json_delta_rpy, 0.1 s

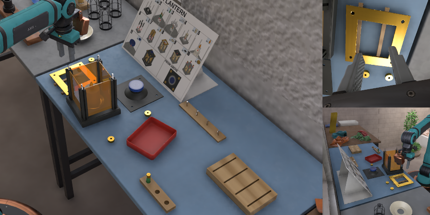R 651 32 957, 1 0 -100, 2 100 0, 38. Base. Camera -427 -956 2105, 63 33 -70, 50 -86 4

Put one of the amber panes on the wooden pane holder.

{"arm": {"position": {"x": -13.3, "y": -14.8, "z": 17.9}, "rotation": {"roll": -0.2, "pitch": -0.1, "yaw": 6.7}}}
